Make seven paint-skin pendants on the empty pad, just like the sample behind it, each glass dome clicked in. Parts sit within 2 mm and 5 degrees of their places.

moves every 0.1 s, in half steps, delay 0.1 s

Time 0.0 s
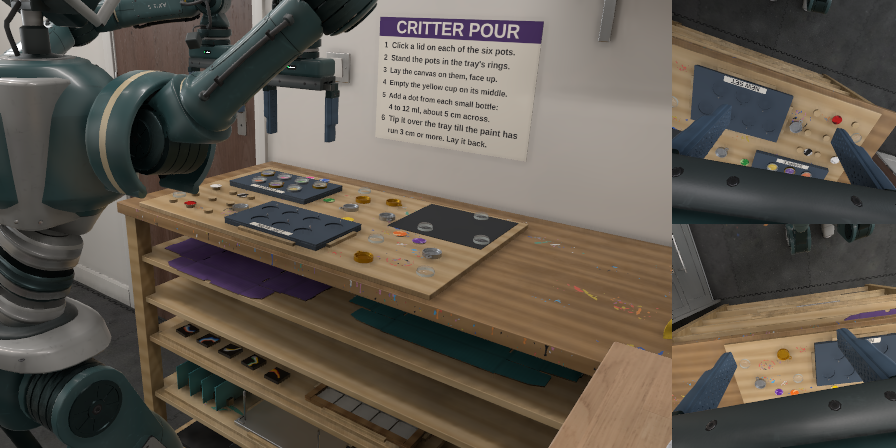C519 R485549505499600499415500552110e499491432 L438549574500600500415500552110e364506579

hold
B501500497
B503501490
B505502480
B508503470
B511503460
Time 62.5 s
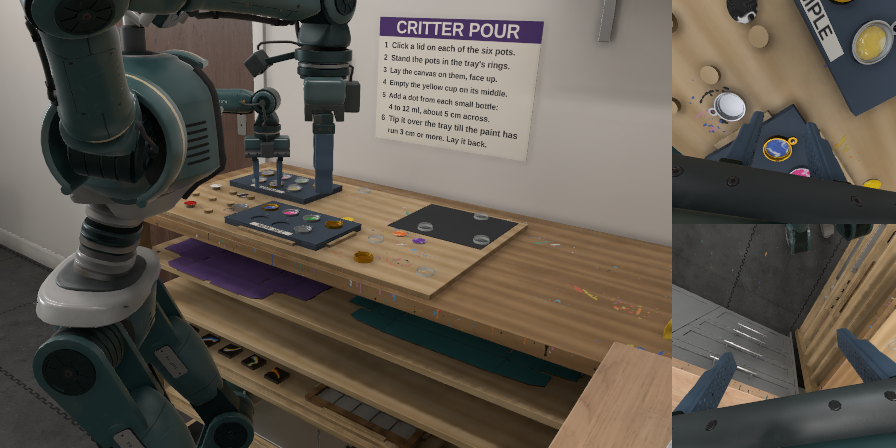C519 R495549439499600500495500600110e443491386 L456606623500600499599500514044e381551623

L428532588503478501500e452506462
L442530570501482502500e469502475
L459518549501486502500e482502484
L480508524
L494504507
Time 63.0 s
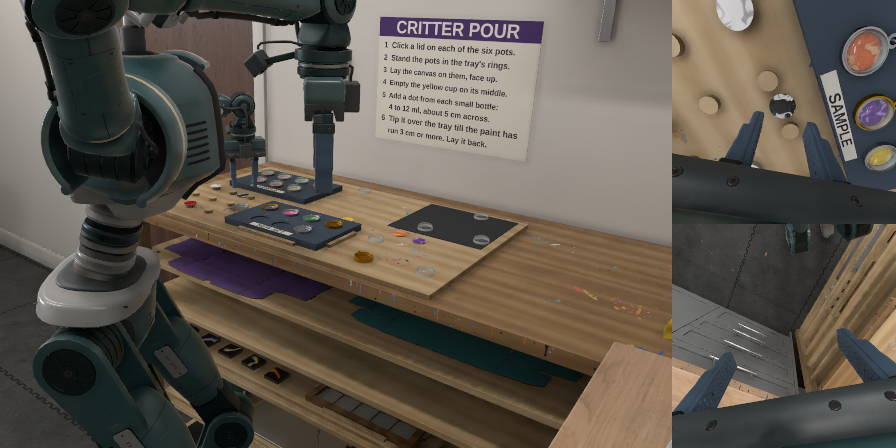C519 R495549439499600500495500600110e443491386 L439612643500600500595500533044e370553615

hold
hold
L500516500
L499532503
L499532503
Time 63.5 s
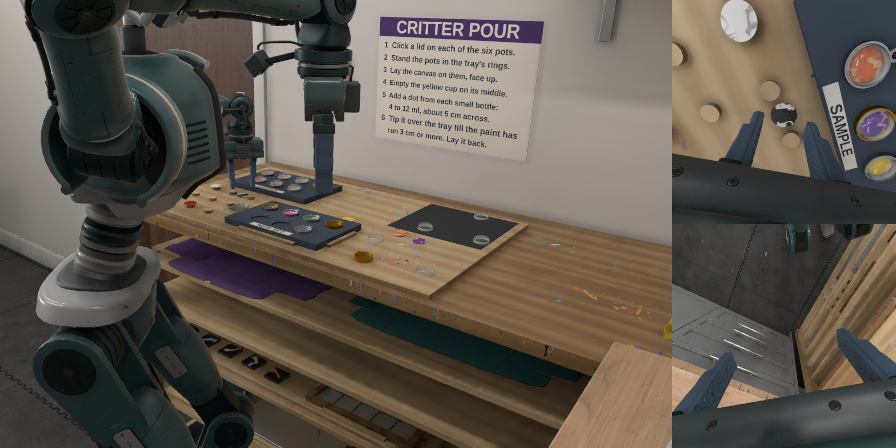C519 R495550439499600500495500600110e443491386 L438613643500600500594500533044e369553614

L500520500
L502510499
L502504499
L500502500
hold
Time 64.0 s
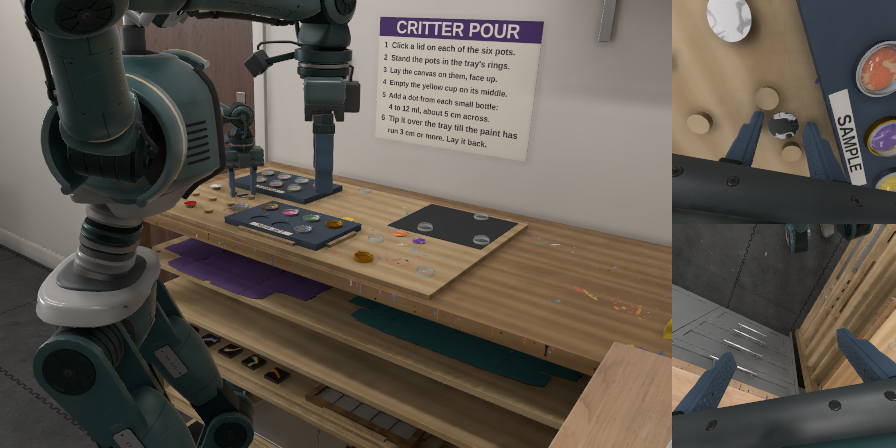C519 R495550439499600500495500600110e443491386 L438619644500600500594500533044e370553615

L500500500500498500485
hold
L500500500500500500500
hold
hold
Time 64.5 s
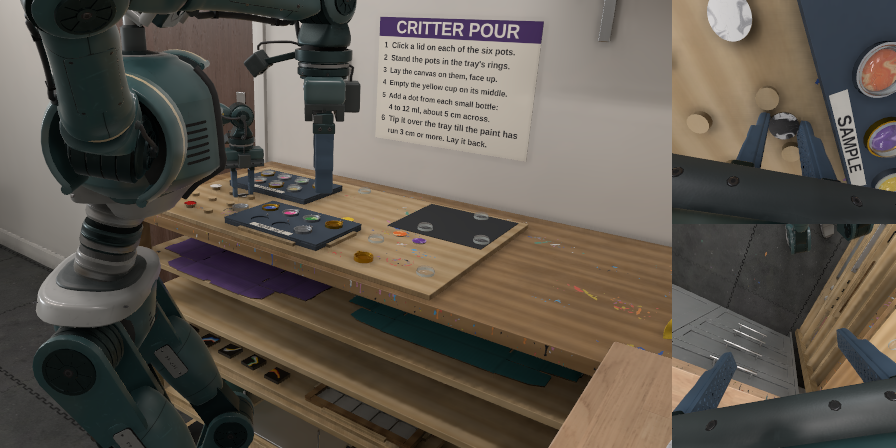C519 R495549439499600500495500600110e443491386 L438619644500600500594500534031e370553615

hold
L500500500500500500497
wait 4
L500486500e497504497
L501470497500502500500e497502497
L514462483500510500500
L534462463500522500500
L558462439500538500500
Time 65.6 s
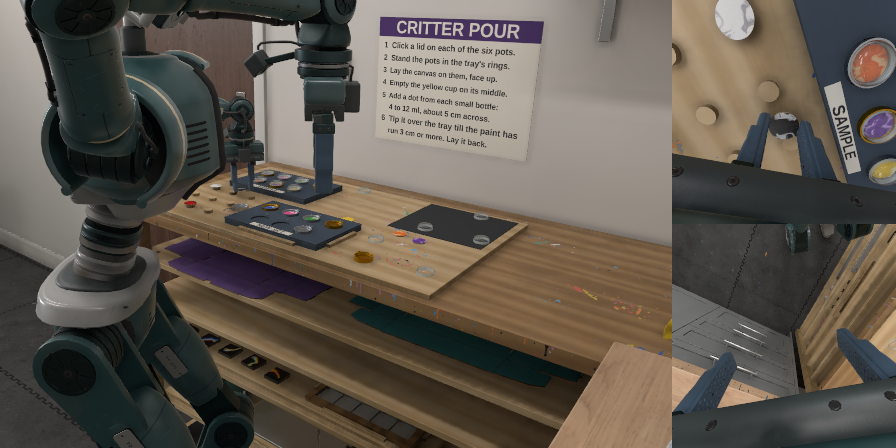C519 R495549439499600500495500600110e443491386 L439613642500600500595500531031e370553615

L575464418500550500500e546490538
L581476408500554500500e565494545
L583488407500554500500e582490551
L584496409498556501500e595480554
L584498409498556501500e606478551
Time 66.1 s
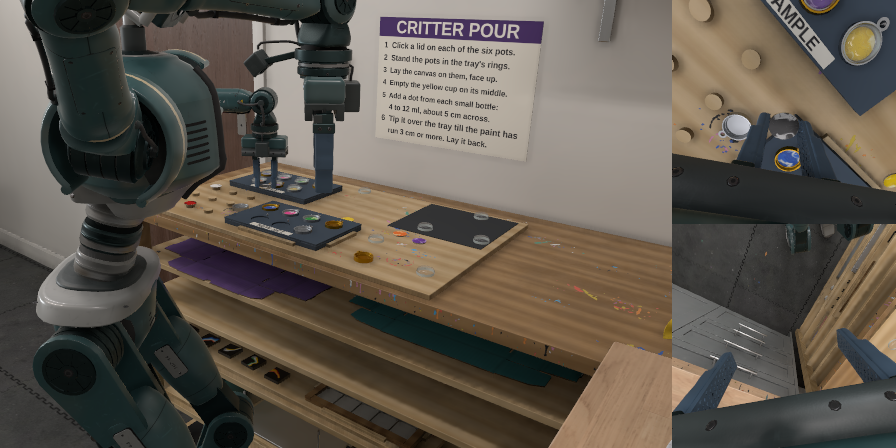C519 R495549439499600500495500600110e443490386 L459606622500600501599500488031e384550625

L583500407499554498500
L583500407499554498500
L583504407498556501500
L584506409498556501500
L583506407499554498500
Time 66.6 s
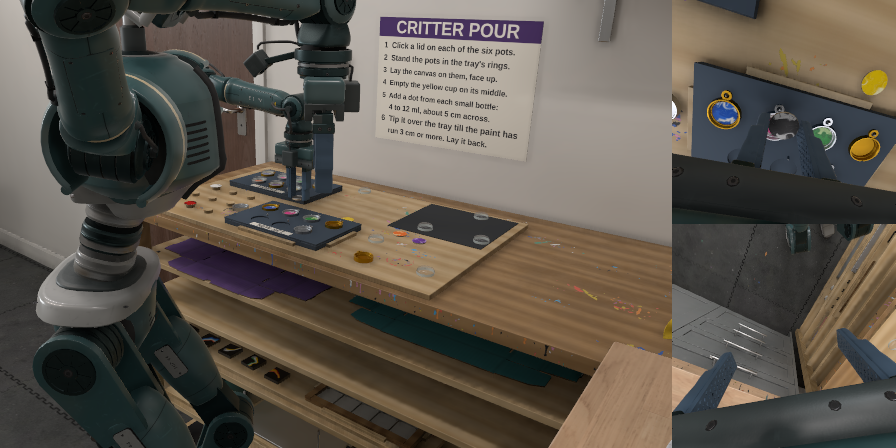C519 R495549439499600500495500600110e443491386 L481606597500600501580501440031e418542636

L580506411499552498500
L564512429497542499500e609478468
L546516451497530499500
L524510476499516498500
hold
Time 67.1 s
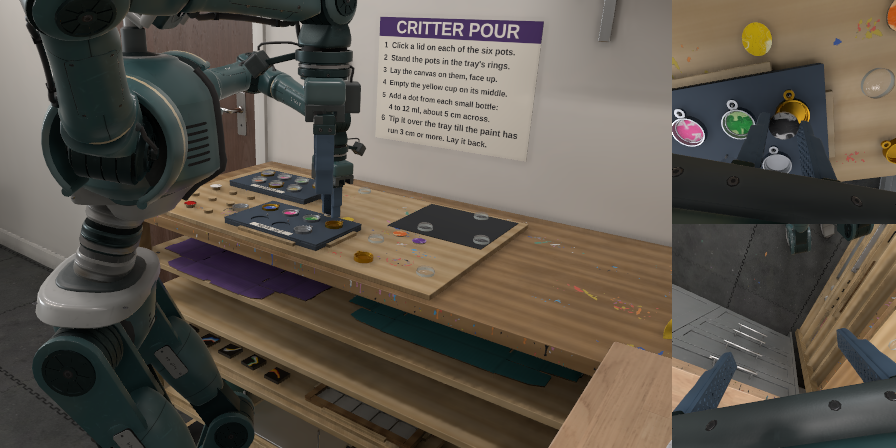C519 R495550439499600500495500600110e443491386 L500609577500600500549500413031e450535630

hold
hold
hold
hold
L501510502
L501520502
